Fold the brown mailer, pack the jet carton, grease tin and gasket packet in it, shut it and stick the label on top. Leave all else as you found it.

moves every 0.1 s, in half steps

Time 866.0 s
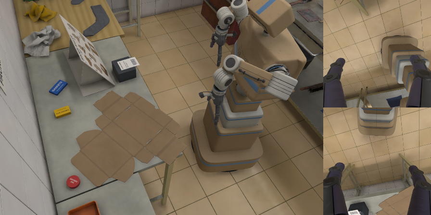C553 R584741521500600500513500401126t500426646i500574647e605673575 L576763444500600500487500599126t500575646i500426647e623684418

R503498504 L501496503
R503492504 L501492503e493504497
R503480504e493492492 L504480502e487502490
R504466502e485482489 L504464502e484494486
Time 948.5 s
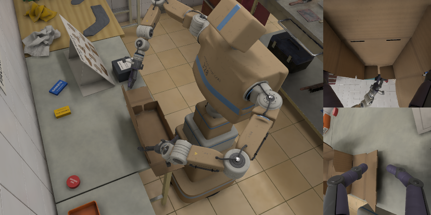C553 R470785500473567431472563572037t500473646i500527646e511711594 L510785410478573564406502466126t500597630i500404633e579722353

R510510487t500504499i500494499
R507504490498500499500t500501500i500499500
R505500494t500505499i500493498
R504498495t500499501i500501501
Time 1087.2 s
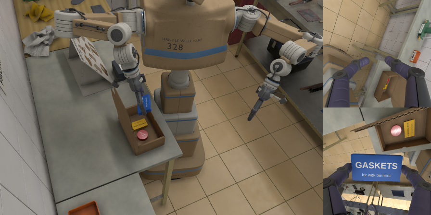C553 R494719418525595481489522597093t500444646i500553646e426649451 L609734415465582454450442435030t500523646i500477646e673685481

R522580546504486527500
R506586541504484527500e569502455
R490588535506484528500e567504461
R481588531507482526500e562522460
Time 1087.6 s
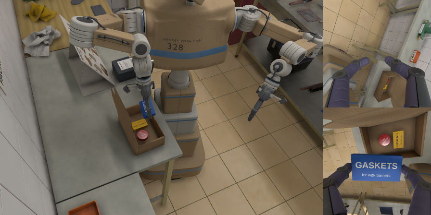C553 R495738427506599487475514596093t500444646i500553646e442650441 L609734415465582454450442435030t500523646i500477646e673685481

R479592527506482525500
R480588522505484522500
R481588521506486518500
R485584519506490515500
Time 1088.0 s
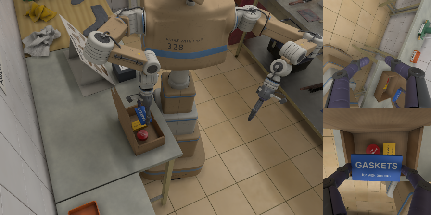C553 R491759432490599492461504592093t500444646i500553646e454661433 L610734415465582454451442435030t500523646i500477646e673685481

R489568514503494510500
R494544508501496506500
R496520505
hold
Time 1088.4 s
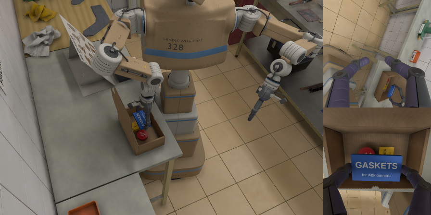C553 R489770433484599493458500591093t500444646i500553646e459670430 L610734415465582454451442435030t500523646i500477646e673685481

hold
hold
R499512502
R499530502e508520496
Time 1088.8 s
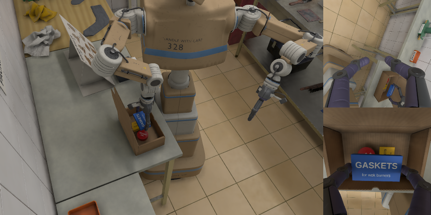C553 R490771433485599493458500591093t500444646i500553646e459671430 L610734415465582454451442435030t500523646i500477646e673685481

R500546503
R502554501
R499550502
R498542503
